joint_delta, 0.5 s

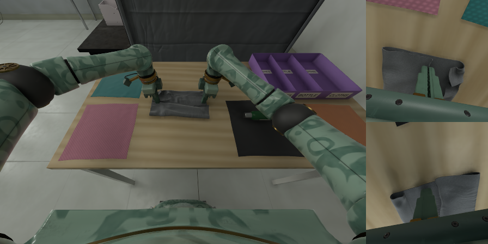R joints 72 16 -55 72 101 -122 -3, 596 -101 18, -1 12 -99, -100 1 1, 0. L joints 95 24 -95 74 116 -90 -14, 599 123 18, 0 -10 -100, 100 0 0, 2. Torso joints 225. Base. Head 0 57. Camera 187 0 464, 54 0 -84, 0 -100 0

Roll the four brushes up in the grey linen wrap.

R521476508439486509462500 L503475510440512486470498 B500500500 E499500
